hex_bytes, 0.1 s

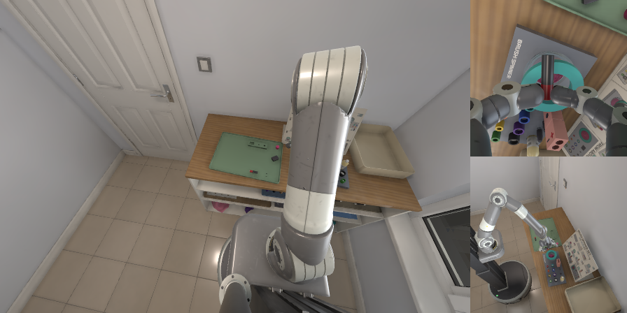R 362 719 494, 12 98 13, -7 -12 99, 6, tips 0 -17 158, 30 95 176, 0 12 161, -30 95 176. Base. Camera 1724, 0 83 56, 100 0 0

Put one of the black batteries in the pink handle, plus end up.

76E82C7E18607288F6FFF800800800800800800800800800800800800800800800
